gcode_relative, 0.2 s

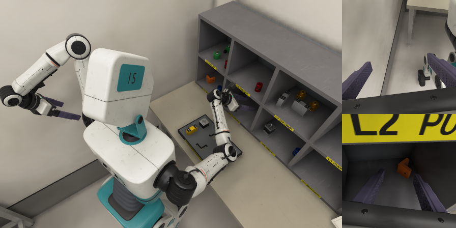R 721 -192 918, 70 -51 -50, -58 -81 0, 68. L -1 401 1101, 53 2 -85, 4 -100 0, 128. Camera -141 -409 1847, 45 44 -78, 65 -76 -5

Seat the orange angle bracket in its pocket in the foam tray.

T1 G91 G1 X8.9 Y-16.9 Z1.7 A0.1 B-0.1 C-4.9 S67.7
